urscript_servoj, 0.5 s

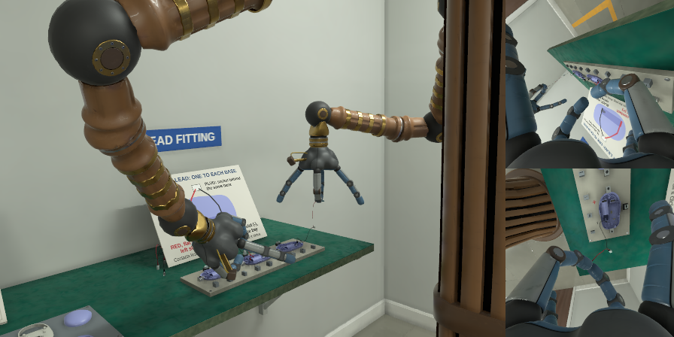R joints 64 44 -108 123 42 -102 117, 479 -150 1019, 1 0 -100, 54 -84 1, 0, tips 0 -7 163, 130 0 170, 0 9 163, -129 0 170. L joints 78 72 -146 105 -16 18 52, 452 205 948, 24 -80 -55, -16 52 -84, 12, tips 0 16 163, 146 -1 158, 0 -16 163, -146 0 158. Torso joints 598. Base. Camera -320 846 1302, 74 -66 -13, -67 -74 -4
servoj([1.1193, 0.7671, -1.8769, 2.1391, 0.7325, -1.7766, 2.0493]) # right
rq_move(255) # right
set_thumb([0.000, -0.007, 0.163]) # right
set_index([0.130, 0.000, 0.170]) # right
set_middle([0.000, 0.009, 0.163]) # right
set_ring([-0.129, 0.000, 0.170]) # right
servoj([1.3580, 1.2583, -2.5423, 1.8323, -0.2860, 0.3058, 0.9032]) # left
rq_move(239) # left
set_thumb([0.000, 0.016, 0.163]) # left
set_index([0.146, -0.001, 0.158]) # left
set_middle([0.000, -0.016, 0.163]) # left
set_ring([-0.146, 0.000, 0.158]) # left
set_torso([0.598])
set_base([0.000, 0.000, 0.0000])

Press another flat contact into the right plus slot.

servoj([1.1272, 0.6648, -1.9863, 2.2188, 0.6212, -1.8476, 2.5177]) # right
set_thumb([0.000, -0.006, 0.162]) # right
set_index([0.130, 0.000, 0.169]) # right
set_middle([0.000, 0.005, 0.160]) # right
set_base([0.000, 0.000, -0.0001])
